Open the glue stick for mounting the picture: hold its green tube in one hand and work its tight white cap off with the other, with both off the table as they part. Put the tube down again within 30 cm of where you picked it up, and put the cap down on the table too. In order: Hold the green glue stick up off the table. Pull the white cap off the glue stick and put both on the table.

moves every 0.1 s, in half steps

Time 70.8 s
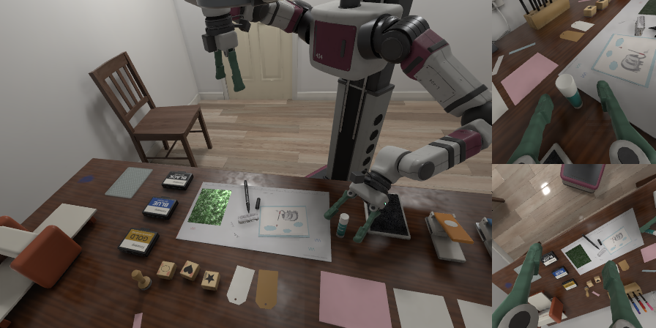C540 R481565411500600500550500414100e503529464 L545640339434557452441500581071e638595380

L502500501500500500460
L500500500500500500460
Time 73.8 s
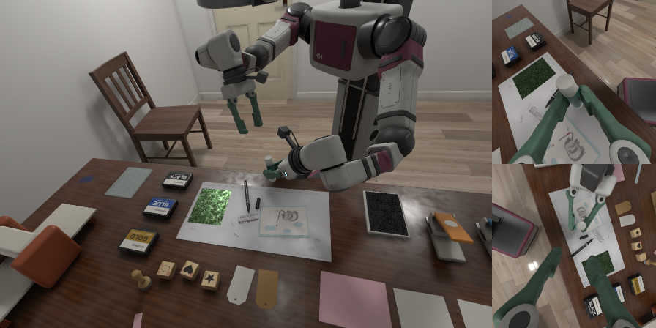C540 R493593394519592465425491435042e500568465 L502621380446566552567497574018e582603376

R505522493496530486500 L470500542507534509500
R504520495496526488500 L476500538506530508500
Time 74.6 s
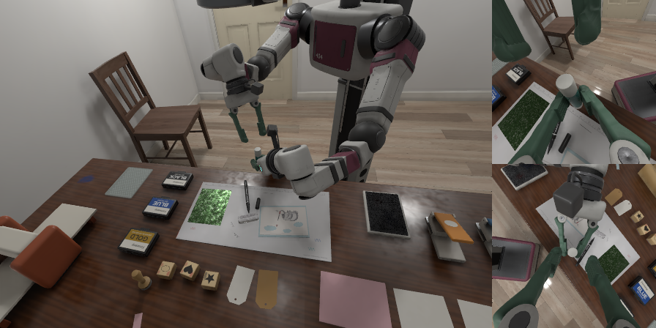C540 R494599392520588457409500458042e501577466 L495621391459558570586500550018e568600380

hold
R505518493
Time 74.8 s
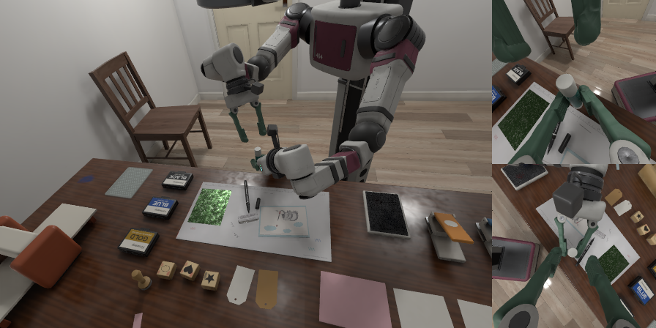C540 R494599392520588457410500457042e501577466 L495621391459558570586500550018e568600380

R508536488
R509542486
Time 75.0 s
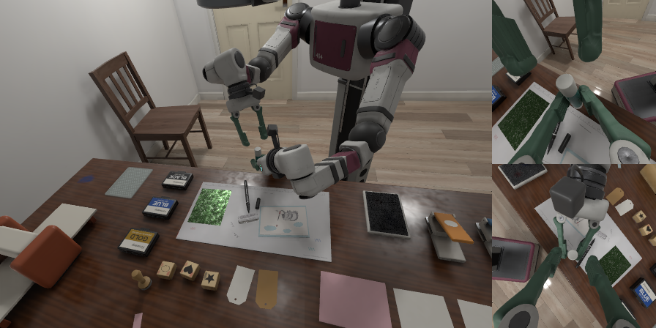C540 R494602391520588457409500457042e502579466 L495621391459558570586500550018e568600380

R507538486498500499460
R506528489498500499460
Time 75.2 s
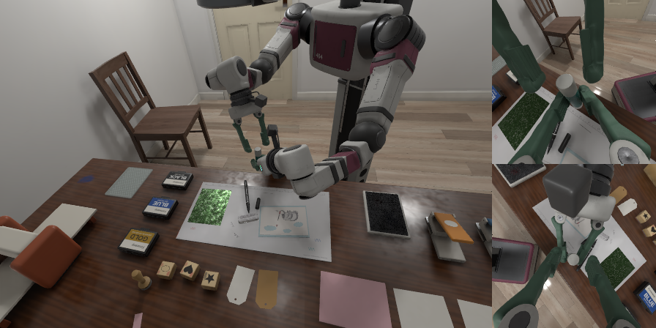C540 R496607389520588457410500457042e504580466 L495621391459558570586500550018e568600380

R505520493500500500460
R503510497
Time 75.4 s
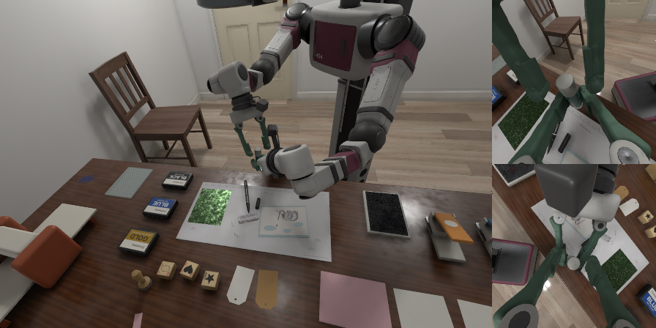C540 R496610388520588457410500457042e504581465 L495621391459558570586500550018e568600380

hold
R500498500499500502461
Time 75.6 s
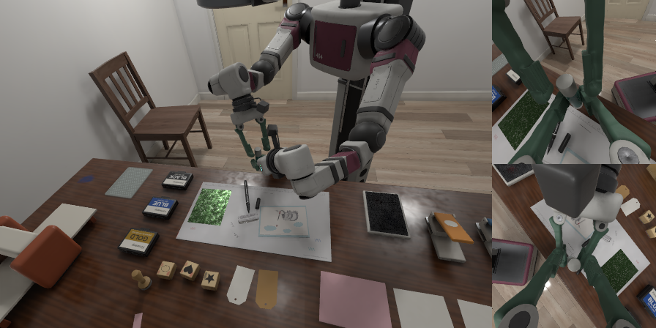C540 R496610388520588457410500457036e505581465 L495621391459558570586500550018e568600380

hold
hold
